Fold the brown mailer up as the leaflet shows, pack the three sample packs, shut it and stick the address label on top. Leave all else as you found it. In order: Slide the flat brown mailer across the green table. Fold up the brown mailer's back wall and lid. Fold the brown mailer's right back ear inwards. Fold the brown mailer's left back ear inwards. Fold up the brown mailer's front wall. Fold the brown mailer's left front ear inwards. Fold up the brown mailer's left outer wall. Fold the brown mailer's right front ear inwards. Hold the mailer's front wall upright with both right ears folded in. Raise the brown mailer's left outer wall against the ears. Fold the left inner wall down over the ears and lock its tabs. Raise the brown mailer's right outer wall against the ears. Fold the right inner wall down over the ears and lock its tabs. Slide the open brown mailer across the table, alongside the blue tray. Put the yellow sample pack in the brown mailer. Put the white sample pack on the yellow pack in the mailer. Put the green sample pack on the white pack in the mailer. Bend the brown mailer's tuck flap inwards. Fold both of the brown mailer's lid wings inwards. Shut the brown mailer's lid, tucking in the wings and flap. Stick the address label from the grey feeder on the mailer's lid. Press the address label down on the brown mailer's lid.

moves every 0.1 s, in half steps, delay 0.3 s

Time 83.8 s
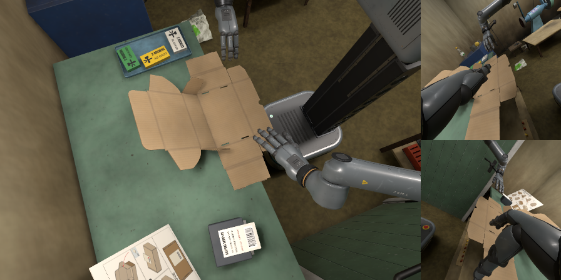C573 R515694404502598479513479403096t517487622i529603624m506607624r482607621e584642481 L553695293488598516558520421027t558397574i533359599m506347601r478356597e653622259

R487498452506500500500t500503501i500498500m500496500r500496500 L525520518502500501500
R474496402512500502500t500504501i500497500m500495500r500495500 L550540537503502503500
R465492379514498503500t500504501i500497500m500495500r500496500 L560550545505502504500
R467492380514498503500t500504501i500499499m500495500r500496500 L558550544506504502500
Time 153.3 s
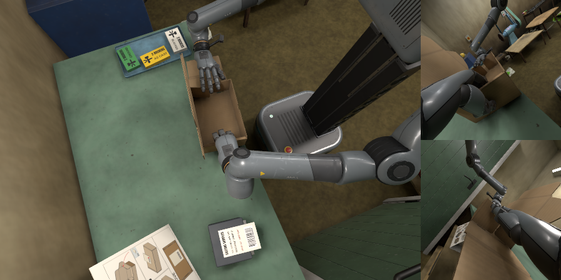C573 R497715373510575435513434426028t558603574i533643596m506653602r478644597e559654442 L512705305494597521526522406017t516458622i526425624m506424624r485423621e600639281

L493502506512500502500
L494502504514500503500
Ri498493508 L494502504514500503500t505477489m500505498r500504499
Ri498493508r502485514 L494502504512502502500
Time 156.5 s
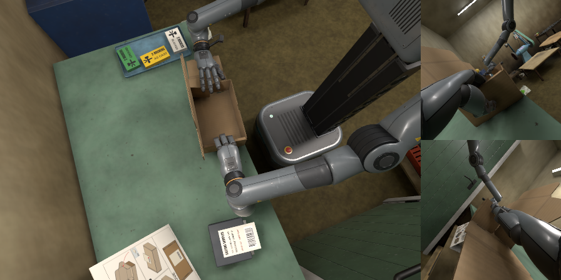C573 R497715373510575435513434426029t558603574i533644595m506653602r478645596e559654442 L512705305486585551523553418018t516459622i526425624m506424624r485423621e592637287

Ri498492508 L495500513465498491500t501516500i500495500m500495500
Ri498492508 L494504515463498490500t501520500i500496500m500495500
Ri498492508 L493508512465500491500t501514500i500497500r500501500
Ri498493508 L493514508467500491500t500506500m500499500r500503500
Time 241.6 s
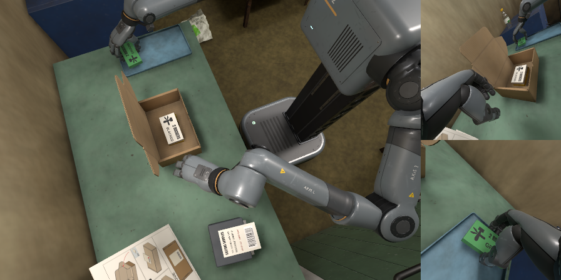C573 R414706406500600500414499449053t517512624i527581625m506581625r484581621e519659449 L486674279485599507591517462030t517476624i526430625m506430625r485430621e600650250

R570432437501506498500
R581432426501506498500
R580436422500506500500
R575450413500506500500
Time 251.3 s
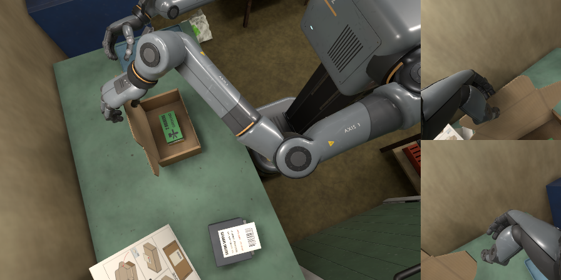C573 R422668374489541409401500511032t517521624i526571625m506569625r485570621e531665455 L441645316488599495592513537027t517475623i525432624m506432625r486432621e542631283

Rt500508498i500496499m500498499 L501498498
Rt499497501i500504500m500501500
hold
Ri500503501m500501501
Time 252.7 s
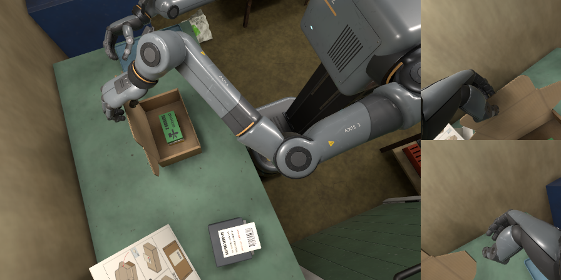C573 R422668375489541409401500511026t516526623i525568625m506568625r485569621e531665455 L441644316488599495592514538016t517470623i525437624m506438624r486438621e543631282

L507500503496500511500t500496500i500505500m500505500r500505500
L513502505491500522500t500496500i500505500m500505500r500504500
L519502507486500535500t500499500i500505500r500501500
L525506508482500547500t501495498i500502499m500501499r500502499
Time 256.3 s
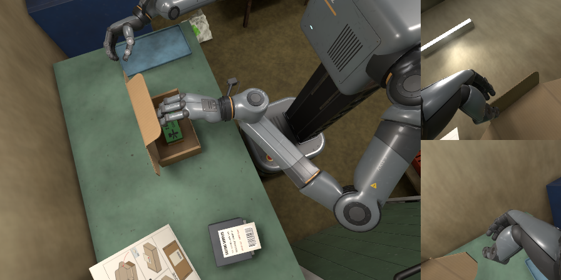C573 R422668373490541409401500511026t516526623i525568625m506568625r485569621e532666454 L470649307418557489557582505026t517474623i525432624m506432625r486432621e587647251

R504502491 L482528443552492484500
R504500491 L477526450555486485500
R504500491 L476526452555484485500
R505500493 L478528453555482485500
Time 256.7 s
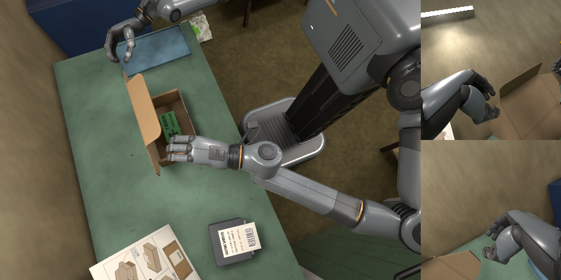C573 R423668372490540409401500511026t516526623i525568625m506568625r485569621e532667453 L476654289426566517567574507026t517474623i525432624m506432625r486432621e607638244

R505500493 L477528454553482484500
R504500491 L477528454553484484500e487502501
R504500491 L475528454553484484500
R504498491 L476528452553482484500
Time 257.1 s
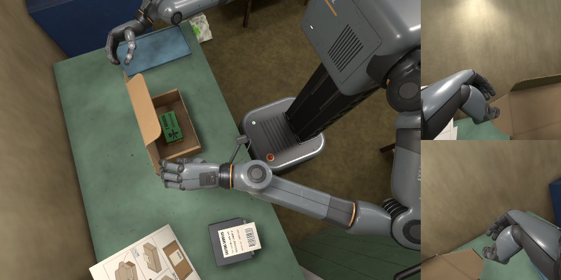C573 R424668370489541409401500512026t516526623i525568625m506568625r485569621e532668452 L471660279430562536572555542026t517474623i525432624m506432625r486432621e607644246

R503500493 L477530459553484484500
R503500493 L476526480546486488500
R505500493 L476520501536488491500
L484512509520492493500
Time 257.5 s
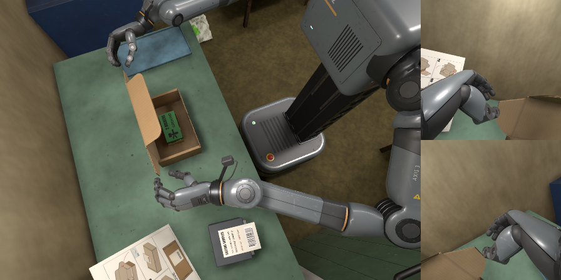C573 R425668368489541409401500512026t516526623i525568625m506568625r485569621e532669451 L466666269431552551569525568026t517474623i525432624m506432625r486432621e603644247

R501500498 L494502504
hold
hold
R509500482 L496500520
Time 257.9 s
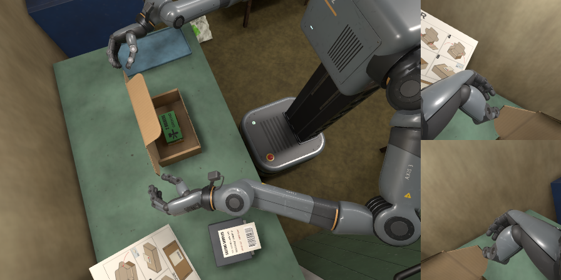C573 R425668367489541409401500512026t516526623i525568625m506568625r485569621e533669450 L462670268430541558564500577026t517474623i525432624m506432625r485432621e599646248

R518500466 L491500539
R521500459 L490500548500502500500
R518500460 L490500541e483508506
R512498475 L494500526e488504504
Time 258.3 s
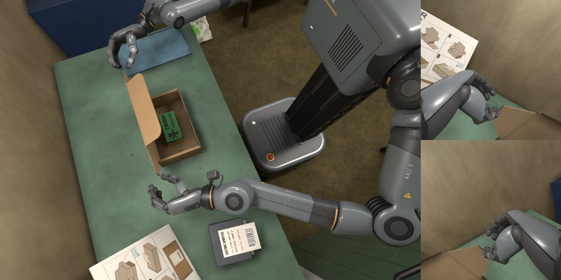C573 R426667365489541409401500511026t516526623i525568625m506568625r485569621e533670449 L461670269430542558564500577026t517474623i525432624m506432625r485432621e599646248

Le495502502
R500500500
hold
hold
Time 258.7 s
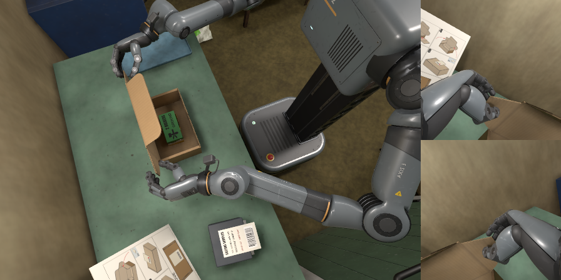C573 R430667357489541409401500512026t516526623i525568625m506568625r485569621e534673444 L459670277430542558564500577026t517474623i525432624m506432625r485432621e595648250

L500500500
Rt500505500i499494500m500495500r501494500 Lt500495500i500504500m500505500r500505500
hold
Ri499494500m500494500r501494500 Lt500495500i500504500m500505500r500505500
Rt500504501i499494500m500494500r501494500 Lt500496500i500504500m500506500r500505500
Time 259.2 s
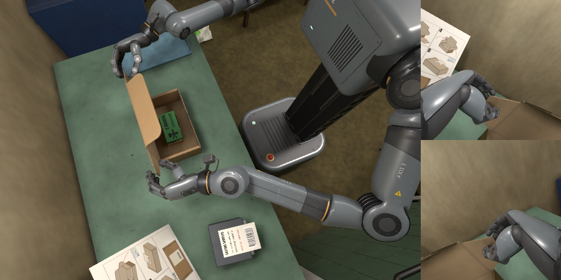C573 R430667357489541409401500512025t516526623i525568625m506568625r486568621e534673444 L459670277430542558564500577026t517474623i525432624m506432625r486432621e595648250

Rt500503501i499494500m500494500r501494500 Lt500496500i500504500m500505500r500501500
Rt500504500i499493500m500494500r500499499 Li500504500m500506500
Rt500507500i499493500m500494500r500501499 Lt500496500i500504500m500506500
Rt500507499m500494499 Lt500496500i500504500m500506499r500499500
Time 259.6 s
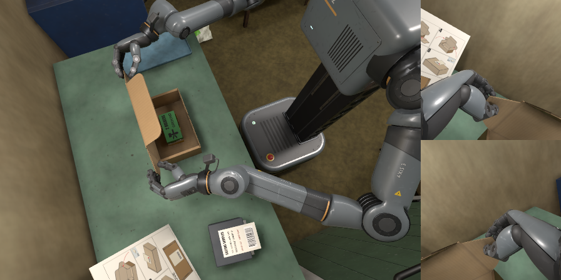C573 R429667357489541409401500512012t516532624i525560625m506560625r486561622e534673444 L459670277430542558564500577014t517468623i525437624m506439625r486438621e595648250

Rt501502499i500497499m500498499 Lt500496500i500504500m500500499
Rt502512495i499492496m500495497r500499500 Lt500501500i500504500
Rt504523490i499487494m500493496r500498499 Li500504500
Rt504530486i499484492m500490495r500497499 Li500505500
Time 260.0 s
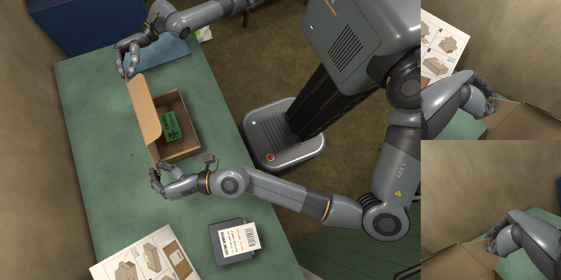C573 R429667358489541409401500512002t516536624i524553626m506556626r486561621e534673444 L459670278430542558564500577005t517465624i524442624m506444625r486437621e595648250

Rr500497499 Lt501493498i500502499m500502499r500501500
Rm500490495 Lt502481494i499507496m500506498r500503499
Lt503473489i499512494m500508497r500504499
Lt503476490i499512494m500508496
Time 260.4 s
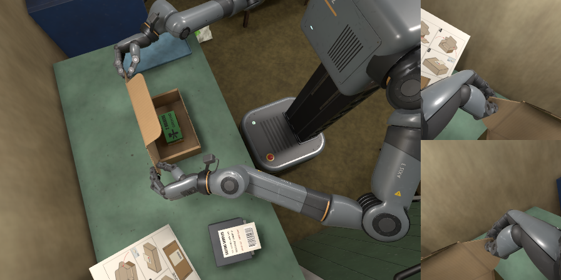C573 R430668357490541409401500511000t516538623i524551624m506555625r486560620e534673444 L459670278430542558564500577005t517466624i524447625m506442625r486436621e595648250

Lt504476489i499514493m500509495r500503499
Lt504474488i499515493m500510495r500504499
hold
R502500501
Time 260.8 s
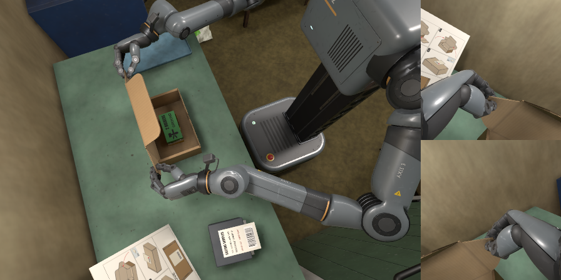C573 R430668357490541409401500511000t516538623i524551624m506555625r486559620e534673444 L459670278431542559564500577000t516460623i524447624m506443624r486439621e595648250

hold
hold
L500500500
hold
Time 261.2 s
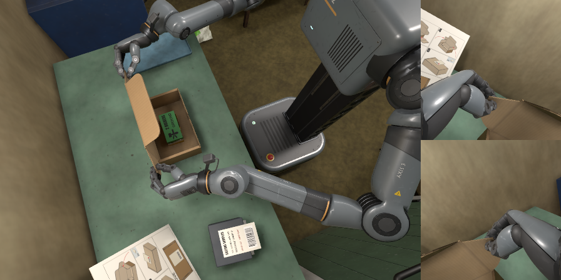C573 R430668357489541409401500511000t516539623i524551624m506555625r486559620e534673444 L459670278431542559564500576000t516460623i524447624m506444624r486439621e595648250

R510500502500508500500 L509500506500490500500
R526502504500524500500 L524500516500476500500
R542502503500536500500t506527488m500490495r500498499 L535500527500464500500e516546526
R550502498500540500500 L534500535500460500500e505550532
R550502487498538499500e578542423 L527500545502462501500e489552539
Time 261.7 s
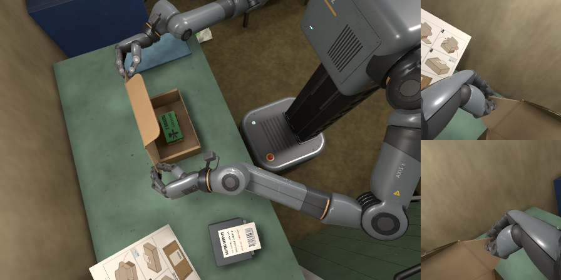C573 R431668358485541410401500516000t516539623i524551624m506555625r486559620e535675443 L460670278428542555560500580000t516460623i524447624m506443624r486439621e596650250

R551502473498534499500e564528435 L521500556502466501500e478550545
R550502461500528500500e548516448 L511500565502472501500e466546549
R542502452500522500500e529508460 L501500567502478501500t505476488i499516492r500502500e457538550
R529502458498514499500e512504475 L494500554500486500500m500506497
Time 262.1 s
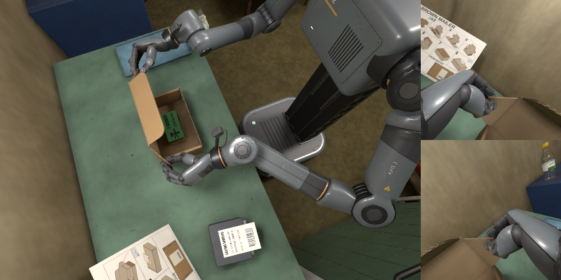C573 R440668358461541418410500543000t517539623i524552624m506554624r486558619e551685429 L467670285415542532536500593000t516459622i524446624m506444624r486441620e597659256

R515502474t503528487i498482492m500495498 L494500532
R507502483500498500500 Lt503473487i499515493m500505498r500502500
hold
hold
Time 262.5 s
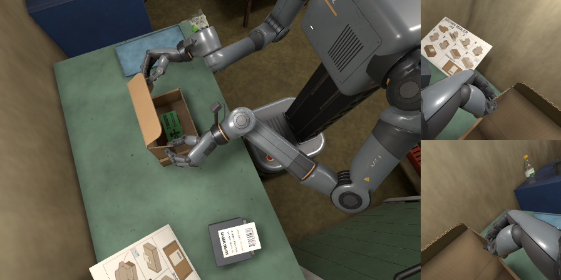C573 R447668352448540425418500557000t519538623i524553625m506552623r487557619e558688420 L468670294411542519521500598000t518461623i524445624m506446623r487443620e590667266

Lt502474487i499517493r500502499
hold
R502502490t500515494i499490496m500497498 L499500508500508500500t501486495i499509497m500503499r500501500
R501502496501490498500t500499500i500499500m500499500e487496527 L501500503500510500500t501500500i500501500m500501500r500499501
R502502501501488498500i500501500m500501500r500501500 L505500498501510498500t500501500i500499500m500499500r500498501
R502502505501490498500t500499500i500502500m500502500r500502500e487496534 L507500494501510498500t500501500i500498500m500498500r500497500
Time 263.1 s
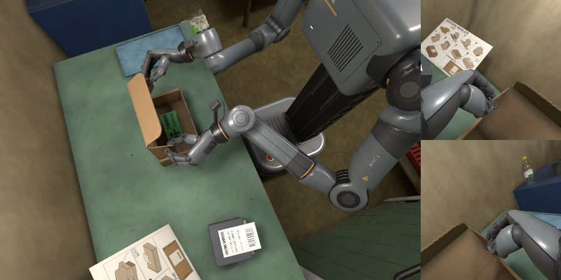C573 R447668352447541426418500558000t518538623i524554625m506552623r487557619e559688420 L468670294411542518520501598000t518461623i524445624m506446623r487446619e590668266

R500502511503492499500t500499500i500502500m500503500r500503500 L508500490501510498500t500501500i500498500m500497500r500496500
R499500513503492499500t500498500i500502500m500503500r500504500 L509500488499508497500t500502500i500498500m500497500r500496500
R501500513503494499500t499493500i501510499m500509501r499510501 L510498487499508497500t499509500i501491500m500491501r499491501
R501500513503494499500t499488500i501515499m500513501r499514502 L510500487499508497500t499515500i501485499m500487501r499487501
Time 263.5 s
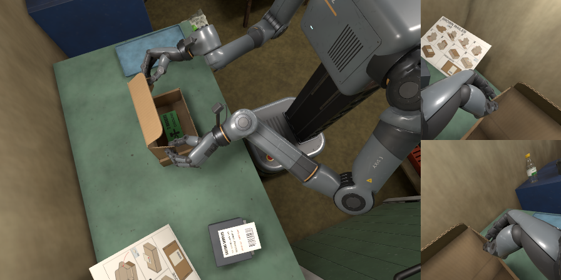C573 R447668353451541423416500554003t519535624i524556625m506553623r486558619e557687425 L469671294413543522525500597003t519463623i524442624m506445623r487444620e592666264

R494498526509490495500t499484500i502519498m500515501r498519502 L514500475497512492500t499519500i502479499m500480501r499484501
R485498548521480491500t499486500i501514500m500518500r499515501 L519500456491518479500t499514500i501488500m500483500r499487500e529442449
R474496554529472488500i501507500r499508500 L514498443486528471500m500491500
R460494547533464487500m500506500r500501500 L500494440484536470500i500501501m500499500
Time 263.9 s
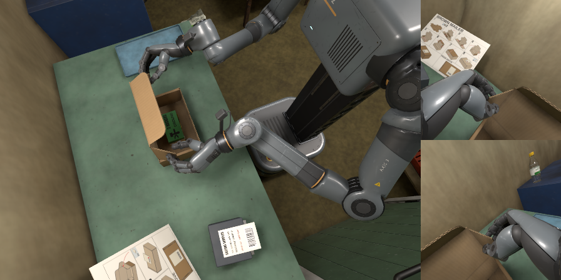C573 R447668355455543422413500550019t518529624i525565625m506563624r486568620e556686430 L471671291415545527531500595020t518471623i525433624m506435624r486435621e596664260

R448494533532460489500t500499500r500498500 L484494442483540472500
R442494522529456492500i500499500m500498500r500497500 L473496444482542474500
R454494514521466495500 L475496456487534480500
R475494509512484498500 L488494476
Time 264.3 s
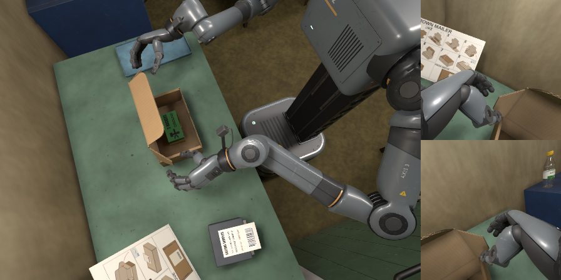C573 R443668365474561425405499532047t517516624i526579625m506580625r484581621e543677446 L474671280431561538548501587047t517484623i526421624m506420624r485422621e601649249

L500498494499504497500
R502498501500500500500
hold
hold
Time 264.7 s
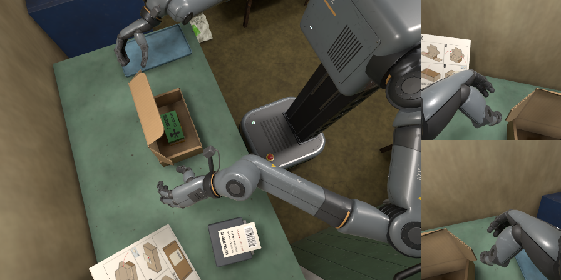C573 R434668369494573432400500509046t517515624i526578625m506578625r485579621e529665453 L470670271450573546567500574046t517485623i526422625m506422624r485422621e598634244

hold
hold
L499500502
hold
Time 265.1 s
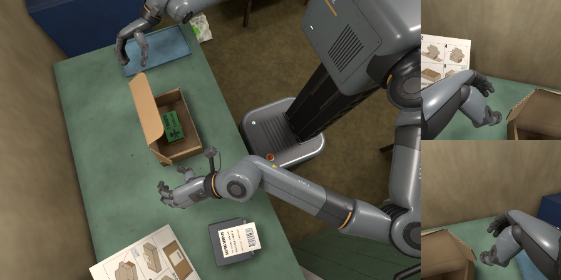C573 R434668369494573432400500509046t517515624i526578625m506578625r485579621e529665453 L470670272450573546567500574046t517485623i526422625m506422624r485422621e598634244

hold
hold
R486498471506482500500 L471496514493518495500
R473494442513466501500 L444494527488534491500
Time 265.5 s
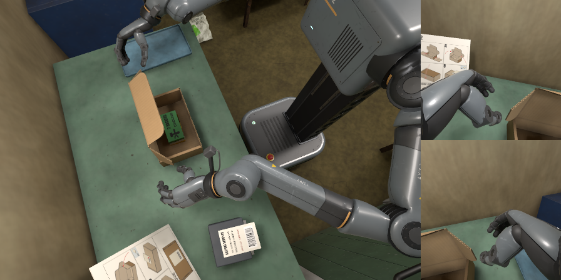C573 R434668369494573432400500509046t517515624i526578625m506578625r485579621e529665453 L470670272450573546567500574046t517485623i526422625m506422624r485422621e598634244

R479492438513462501500 L442492537490540494500
R502496445510462502500 L463496546493540495500
R529494449506460502500 L487494555496540499500
R541492451502458501500 L498492559498540499500
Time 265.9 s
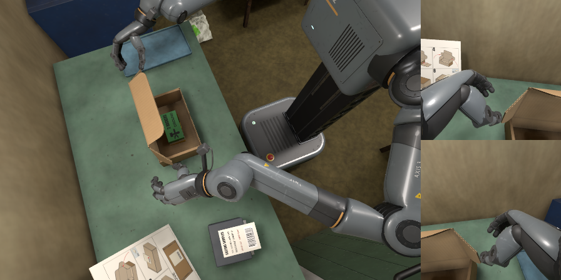C573 R432667363502576435400499496046t517515624i526578625m506578625r485579621e523661450 L465669275458577549576500565046t517485623i526422625m506422624r485422621e591632244

R536494452500456500500 L493494557498542499500
R523498453500458500500 L485498550498542499500
R519498458496470499500i500502501 L487498544502530501500e465486512
Ri501508502 Li501493501
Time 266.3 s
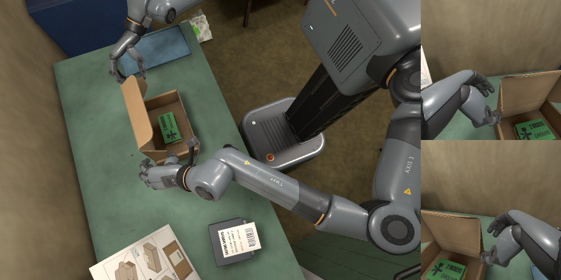C573 R437667352520579442406499467046t516516624i526578625m506578625r485579621e515656446 L460668286475579556592500540046t516484623i526422625m506422624r485422621e582626246

Ri501506501
Li500496500
hold
L500502500
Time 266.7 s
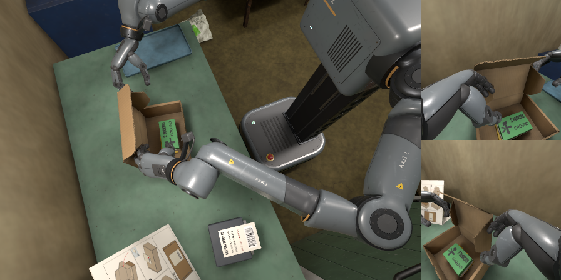C573 R440667346531579447414499449045t517516624i526576625m506578625r485579621e512654442 L458668293487579560598500521046t517485623i526423625m506422624r485422621e576623248

Li500499500
Ri500501500
R500502500500502500500 L503500493
R499502504501512498500i500500499 L512498468500496494500i500501500
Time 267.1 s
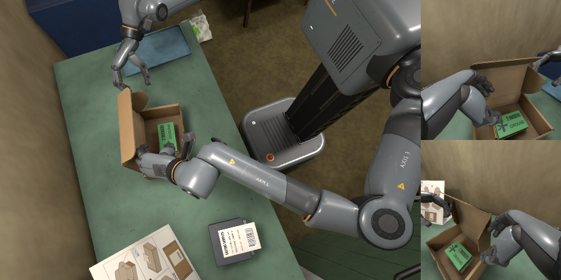C573 R440666346531579447414499449047t517516624i526579625m506578625r485579621e512654442 L458667293487579560598500521047t517485623i527421625m506422624r485422621e576623248

R499502508501520496500 L520498443501490492500
R499500514501526496500 L522498429501484496500
R498500527501530498500i500499500 L517502425499480502500
R492498546501536503500 L503504426499480504500
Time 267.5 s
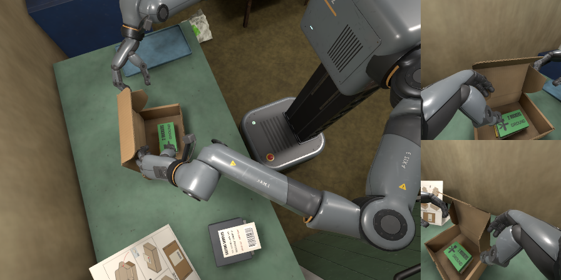C573 R440666346530578445412500452047t517516624i526579625m506578625r485579621e512655443 L459667291488579560598499522047t517485623i526421625m506422624r485422621e577622247

R482500557500542504500e530510533 L485504430499482504500
R456500541499540502500 L451500429499488504500
R437500512500532500500 L424498438499498502500
R441504470500518500500 L413500476500508500500
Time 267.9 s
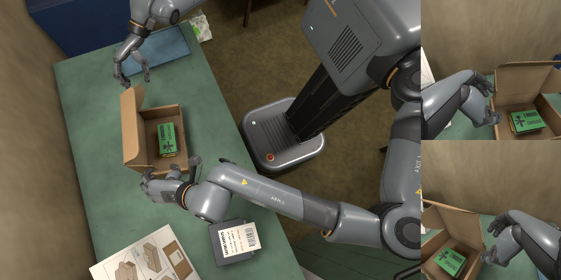C573 R439666352518579441404501473046t517516624i526579624m506578625r485579621e517657448 L463668275480579558594498535047t517485623i526422625m506422624r485422621e584621244

R460504448 L424502513500514500500
R482500463 L457498522
R498496488
hold
